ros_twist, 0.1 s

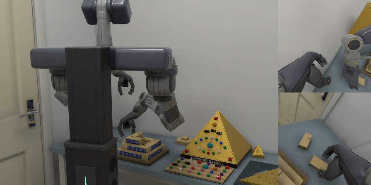R 525 96 856, 0 0 -100, 4 100 0, 44, tips 15 17 124, 24 76 125, 6 76 125, -10 41 66, -22 39 59. L 591 122 1082, 0 0 -100, -76 64 0, 42, tips 15 -18 124, 24 -75 125, 7 -75 125, -10 -40 66, -21 -39 59. Base. Camera -1164 -520 1423, 94 30 -18, 30 -95 -2

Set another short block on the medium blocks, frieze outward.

right_twist: {linear: {x: 0.000, y: -0.002, z: -0.029}, angular: {x: 0.00, y: 0.00, z: 0.00}}
right_gripper: {position: 0.044}
right_thumb: {thumb_x: 0.000, thumb_y: 0.000, thumb_z: 0.000}
right_index: {index_x: 0.000, index_y: 0.000, index_z: 0.000}
right_middle: {middle_x: 0.000, middle_y: 0.000, middle_z: 0.000}
right_ring: {ring_x: 0.000, ring_y: 0.000, ring_z: 0.000}
right_little: {little_x: 0.000, little_y: 0.000, little_z: 0.000}
left_twist: {linear: {x: 0.000, y: 0.000, z: 0.000}, angular: {x: 0.00, y: 0.00, z: 0.00}}
left_gripper: {position: 0.042}
left_thumb: {thumb_x: 0.000, thumb_y: 0.000, thumb_z: 0.000}
left_index: {index_x: 0.000, index_y: 0.000, index_z: 0.000}
left_middle: {middle_x: 0.000, middle_y: 0.000, middle_z: 0.000}
left_ring: {ring_x: 0.000, ring_y: 0.000, ring_z: 0.000}
left_little: {little_x: 0.000, little_y: 0.000, little_z: 0.000}
cmd_vel: {linear: {x: 0.000, y: 0.000}, angular: {z: 0.00}}
